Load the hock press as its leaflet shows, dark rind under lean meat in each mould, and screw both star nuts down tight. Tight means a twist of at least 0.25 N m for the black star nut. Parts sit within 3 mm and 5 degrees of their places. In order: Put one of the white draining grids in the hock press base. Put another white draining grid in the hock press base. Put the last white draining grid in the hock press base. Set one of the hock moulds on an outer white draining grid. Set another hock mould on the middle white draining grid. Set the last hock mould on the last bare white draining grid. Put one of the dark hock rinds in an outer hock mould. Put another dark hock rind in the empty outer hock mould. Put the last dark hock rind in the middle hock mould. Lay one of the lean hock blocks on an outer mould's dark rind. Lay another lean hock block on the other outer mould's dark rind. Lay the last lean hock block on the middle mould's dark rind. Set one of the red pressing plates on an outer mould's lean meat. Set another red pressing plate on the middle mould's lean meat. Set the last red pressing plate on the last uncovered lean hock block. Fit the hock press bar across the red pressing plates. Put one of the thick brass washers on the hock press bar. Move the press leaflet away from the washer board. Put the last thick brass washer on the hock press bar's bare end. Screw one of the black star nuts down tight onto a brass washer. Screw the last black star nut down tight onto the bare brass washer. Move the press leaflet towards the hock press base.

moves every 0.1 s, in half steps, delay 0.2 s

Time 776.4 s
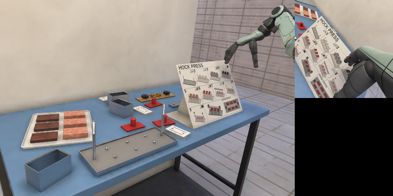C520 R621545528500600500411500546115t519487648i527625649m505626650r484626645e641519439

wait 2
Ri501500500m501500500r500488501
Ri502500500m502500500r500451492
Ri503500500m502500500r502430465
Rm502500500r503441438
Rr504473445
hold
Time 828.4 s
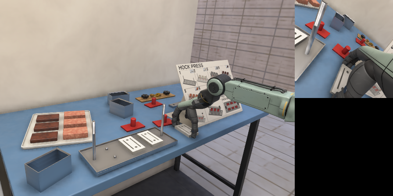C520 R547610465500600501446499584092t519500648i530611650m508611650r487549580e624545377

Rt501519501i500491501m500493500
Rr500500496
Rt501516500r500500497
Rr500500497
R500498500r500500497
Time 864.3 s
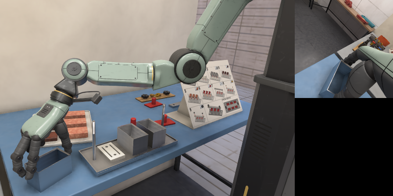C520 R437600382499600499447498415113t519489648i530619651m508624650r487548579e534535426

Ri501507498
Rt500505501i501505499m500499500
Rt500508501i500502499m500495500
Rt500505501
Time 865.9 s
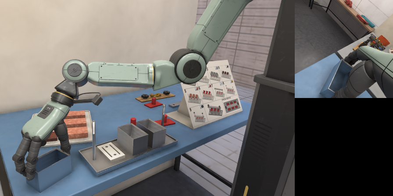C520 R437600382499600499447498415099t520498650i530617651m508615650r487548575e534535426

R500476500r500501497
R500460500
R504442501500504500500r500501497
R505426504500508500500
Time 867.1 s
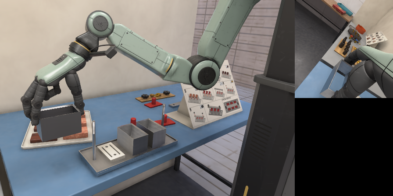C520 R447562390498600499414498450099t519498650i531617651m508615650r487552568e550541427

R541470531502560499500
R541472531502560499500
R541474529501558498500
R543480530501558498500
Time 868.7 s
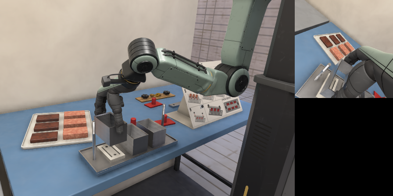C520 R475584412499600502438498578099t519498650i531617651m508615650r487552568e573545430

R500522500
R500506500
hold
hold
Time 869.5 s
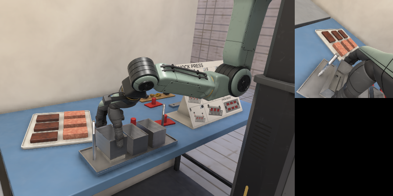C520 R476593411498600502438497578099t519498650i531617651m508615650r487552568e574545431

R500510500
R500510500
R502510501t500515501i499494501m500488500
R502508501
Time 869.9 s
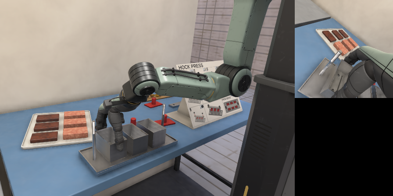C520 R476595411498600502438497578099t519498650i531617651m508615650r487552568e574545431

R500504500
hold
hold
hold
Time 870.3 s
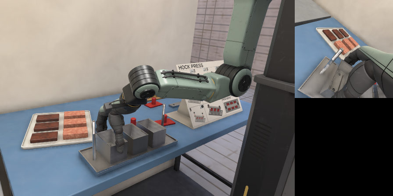C520 R476597411497600502438497578098t520497649i530616651m508614650r487552568e574545431

R500500500t500508501i500498500m500495500
Rt499500500i500499500m500499500
R500490500t500499500i500501500m500501500
R500474500
R496458507i500501500m500501500
R488448517501504498500
R472446535501510498500i500499500
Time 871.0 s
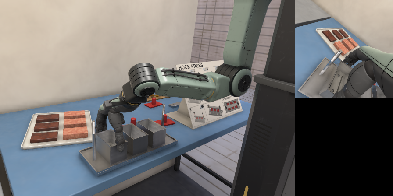C520 R476593411497600502438497578102t519495649i530617651m508616650r487552568e574545431

R456452556500514500500t500499500i500501500m500503500r500498505
R446458567500516500500t500498500m500504500r500499506
R442462572502518501500t500497499i500502499r500499506
R442464574502520501500r500499506
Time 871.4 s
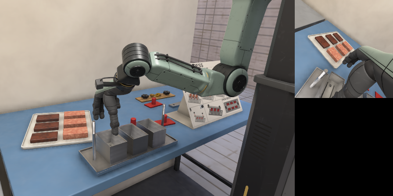C520 R468582421498600502444498583103t519495649i530618651m508618650r487551570e566544429

R442464574502520501500i500501499r500498505
R442464574502518501500t500499500r500498504
R444466573502518501500
R451470564502516501500r500500501
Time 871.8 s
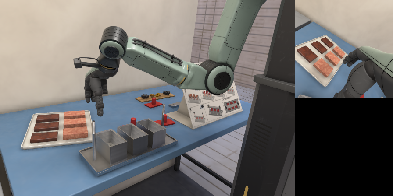C520 R455573437498600502457498590107t519493648i530619650m508620650r487549578e552542428

R459474552502514501500i500501500r500500501
R473484534502508501500
R490492514
R499498502
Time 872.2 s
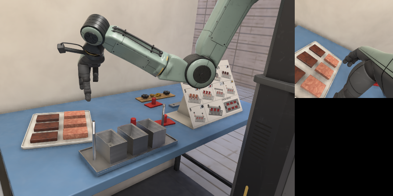C520 R445567450499600502468498595108t519492649i530620650m508620650r487548579e541538430

hold
hold
B500500504
B500500514
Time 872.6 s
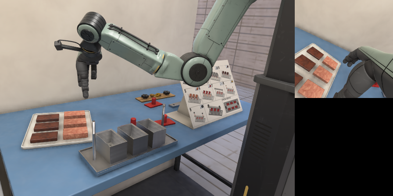C520 R445567451499600503468497595108t519492649i530620650m508620650r487548580e540538430

B500500524
R499500497 B500500524
B500500515
hold
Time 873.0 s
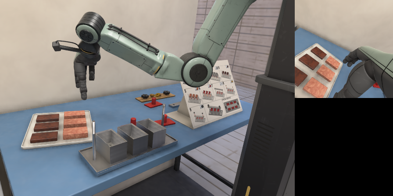C520 R443567444498600503463497593108t519492649i530620650m508620650r487548580e540538427

R501500503
hold
hold
hold
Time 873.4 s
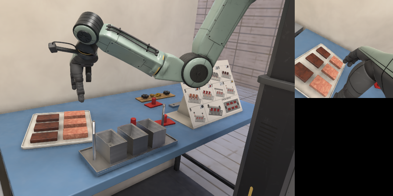C520 R442567442498600503462497592108t519492649i530620650m508620650r487548580e540538427

R500502500
R500512500e500512500
R500528500e500528500
R500542500e500540500
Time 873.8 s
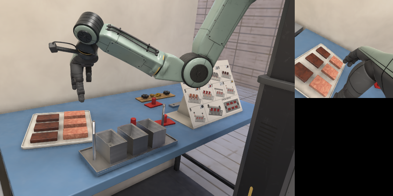C520 R442567442498600503462497592108t519492649i530620650m508620650r487548580e540539427

R500550500e502544501
R500550500e502544501
R500542500e500542500
R502540501e500540500
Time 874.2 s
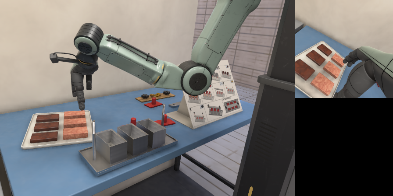C520 R442577442498600503462497592108t519492649i530620650m508620650r487548580e540548427

R500538500e500540500
R500530500e498540499
R500514500e496526499
hold
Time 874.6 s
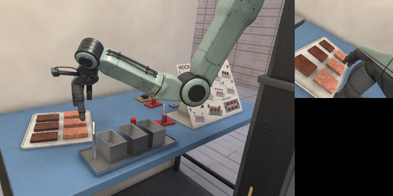C520 R442586442498600503462497592108t519492649i530620650m508620650r487548580e540557427

R500498500
hold
hold
R493502502500492500500t500501500i500498500
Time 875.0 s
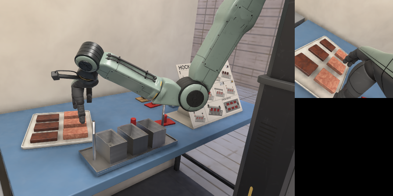C520 R442587442498600503462497592108t519492649i530620650m508620650r487548580e540558427

R485504505499482502500t500505500i500495500m500496500
R479506509499474502500i500495500
R472506511499468502500t500504500i500496500m500496500
R465508513497460503500t500501500i500499500m500500499
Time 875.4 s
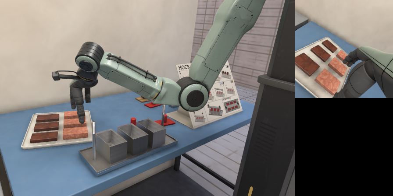C520 R440588442498600502453497588102t520496649i530616650m508618650r487548580e541559428

R458510514496454505500t500508501i500496501m500496500r500500499
R453510516496450505500t500501500i500499500m500499500r500501500
R453510516494446504500t500502500m500498500r500501500
R451510518494444504500t500507500i500496500m500496500r500500498
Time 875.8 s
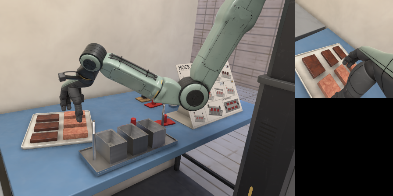C520 R432590445496600499428498569093t520501649i530612650m508614650r487548579e541559432

R451510518494444504500t500498500i500501500m500499500r500499500
R451510518495444502500
R450510520495444502500
R450510520495446502500m500501500
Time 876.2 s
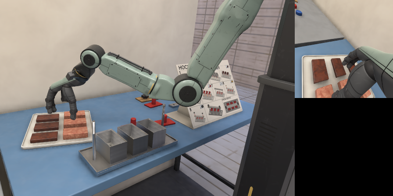C520 R421592449497600494405499533090t519503649i530611650m508612650r487548579e535556438

R451510518495448502500
R454508515495452502500
R461506513496458500500
R470504510496468500500
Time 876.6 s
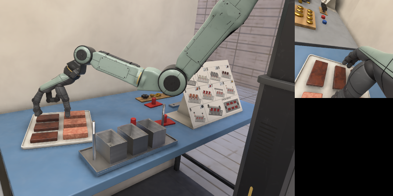C520 R410595452500599490400499492095t519499649i530613650m508613650r487548579e521548446

R480504507496476500500
R490502505
hold
hold
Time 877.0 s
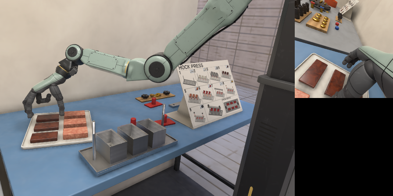C520 R404596454503599487405499470095t519499649i530613650m508613650r487548579e512540451

hold
R500500500500498500500
hold
R500512500
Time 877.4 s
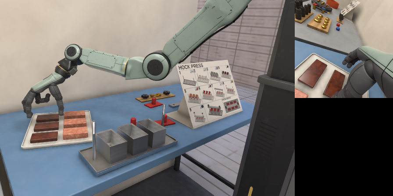C520 R404596454503599487405499470095t519499649i530613650m508613650r487548579e512540451

R501532498
R501544498
R500546500
R500540500
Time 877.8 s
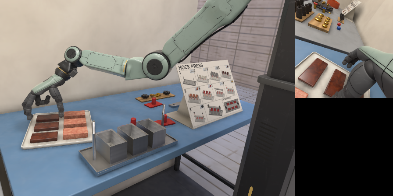C520 R404600454503599487405499469095t519499649i530613650m508613650r487548579e512540451

R502530501
R502518501
hold
hold
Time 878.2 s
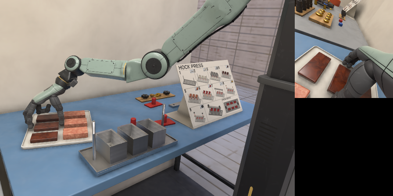C520 R404608454503599487405499469095t519499649i530613650m508613650r487548579e511539452

R500502500500498500500i500499500m500498500
Rt500503500i500496500m500495500
R500502500500500500500m500495500
Ri500496500m500495500
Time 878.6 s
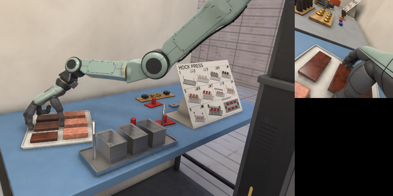C520 R404609454502599487405498468094t519499649i530613650m508613650r487548579e511539452

Rt500498500i500496500m500495500
Rt500499500i500501500m500499500
Rt500506500i500499500m500498500r500501499
Rt500513501i500496501m500495500r500500497
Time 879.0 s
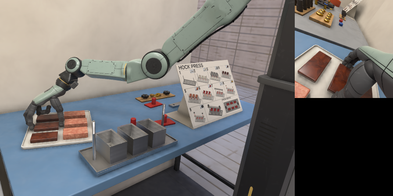C520 R404609454502599487405498468089t519500649i530608650m508608650r487548579e511539452

Rt500516501i500493501m500493500r500500496
Rt500514501m500492500
Ri500492500m499491500r500500497
R500498500r500500497
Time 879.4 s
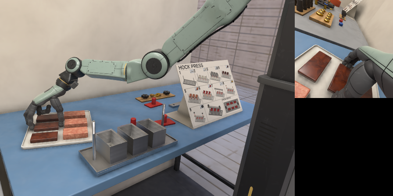C520 R404609454502599487405498468086t519503649i530609651m509609650r487548576e511539452

R500492500t501514500r500500497
R500478500r500501497
R503462499i500494500m500493499r500501497
R511446493500506500500
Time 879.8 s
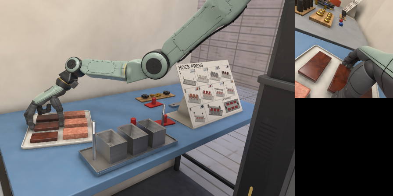C520 R404608454502599487405498468086t519502649i531607650m508607650r487548572e512540452

R522438487500510500500r500501497
R533446480500514500500
R541460475501520498500
R547468473499524497500r500502499
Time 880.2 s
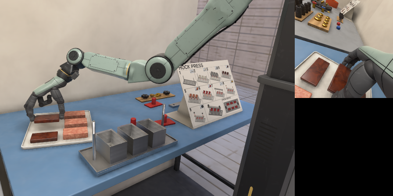C520 R407596452501599487404498474086t520502649i531608650m508608650r487550569e519546448

R555474467498526499500
R566482461500530500500
R574488457501534498500
R576490456499536497500
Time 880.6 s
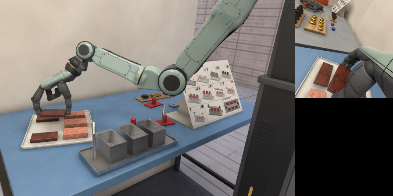C520 R419589445499599487400498493086t520502649i531608650m508608650r487552567e534555441

R575492455498536499500
R575494455501536498500
R572494457501534498500
R575494455499534497500
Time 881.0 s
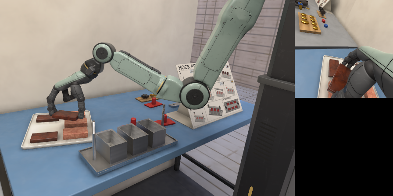C520 R435587436495599488402498520086t520502649i531608650m508608650r487552567e551562434

R575494455499536497500
R574494457500536500500
R575494455500536500500
R573494455499534497500
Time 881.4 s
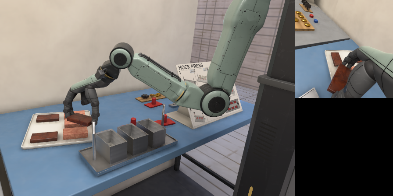C520 R452585426492599489411498546086t520502649i531608650m508608650r487552567e565565431

R569496458499532497500
R564500460499530497500
R556506465499528497500
R545510472499522497500
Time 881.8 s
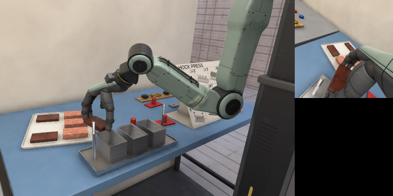C520 R468584417489599491427497568086t520502649i531608650m508608650r487552567e573565431

R530518482500514496500
R514526490501506496500
R504520495501502498500
hold
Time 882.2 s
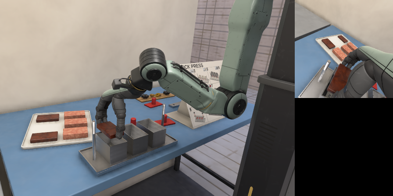C520 R476587412488599493437498578086t520502649i531608650m508608650r487552567e575565432

hold
hold
R500500500
R497502501
R497506501
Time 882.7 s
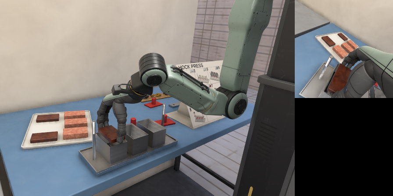C520 R476589411489599493438498578086t520502649i531608650m508608650r487552567e575565432

R498506499
R500504500
hold
hold
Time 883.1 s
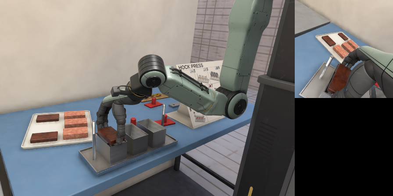C520 R476590412489599493438498578086t520502649i531608650m508608650r487552567e576565432

hold
Rt500507501i499497500m500496500
Rt501500500i500499500m500499500
Rt500499500i500501500m500501500
hold
Rt499500500i500502500m500502500
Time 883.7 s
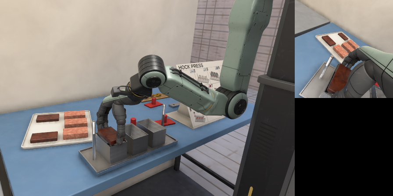C520 R476590412489599493438498578088t520501649i530608650m508608650r487552567e576565432

Rt500499500
Rt500497500i500505500m500505500r500498504
Rt500498500r500499506
Rr500499506
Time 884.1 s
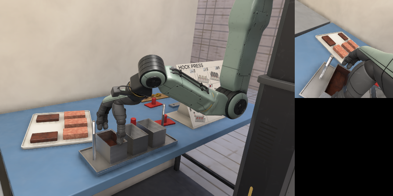C520 R476590412489599493438498578091t520500649i531610650m508610650r487552567e576565432

Rr500499507
R500486500r500499506
R500460500r500499505
R500456500
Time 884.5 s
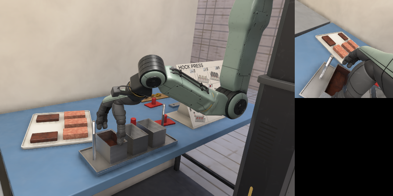C520 R476590412489599493438498578096t519498649i531614650m508614650r487549576e575565432

R500478500r500499501
hold
hold
R488500504500492500500t500501500m500499500
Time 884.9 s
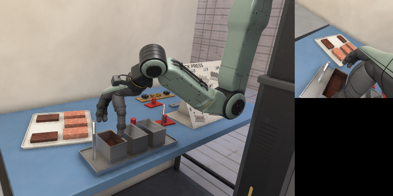C520 R476583412489599493438498578096t519498649i531614650m508614650r487549580e573565431

R473502509501486498500t500506501i500498500m500497500r500500499
R461502513501480498500t500501500i500499500m500499500r499500500
R451502518503474499500m500501500r500500501
R441504520503468499500r500500501
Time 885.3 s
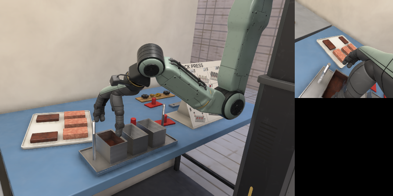C520 R472583413490599493432499573092t520501649i530613650m508612650r487548579e571565430

R432504521503464499500m500501500
R429504523504462500500
R429504524504462500500
R429504523502462501500
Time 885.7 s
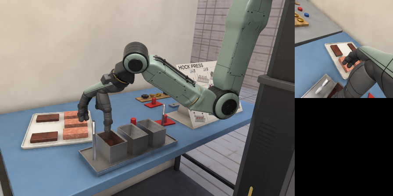C520 R458584417495600493416499554095t519499649i531613650m508613650r487548580e563564429

R429502523504462501500
R429502523504464501500
R429504523504464501500
R429504523504462501500
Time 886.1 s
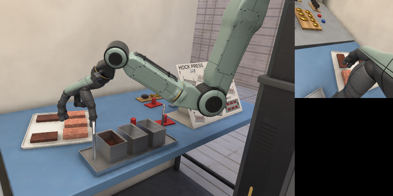C520 R443585422498600495404499527095t519499649i531613650m508613650r487548580e551562430

R429504523504462501500
R431508523504464501500
R431512523503464503500
R432520521503464503500
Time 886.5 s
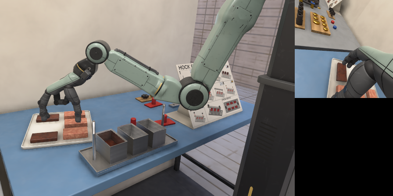C520 R427587428500600497400500498095t519499649i531613650m508613650r487548580e537557434

R439528520503468503500
R456536513501476503500
R476538508501486503500
R490524503501494503500
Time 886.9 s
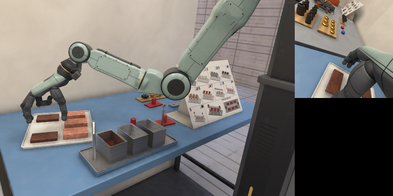C520 R413592433499600499404499473095t519499649i531613650m508613650r487548580e524551438

hold
hold
hold
hold
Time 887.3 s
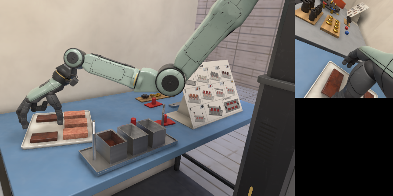C520 R411596433499600500405499468095t519499649i531613650m508613650r487548580e524550438

hold
R501500498
R499500497
hold
R500500500
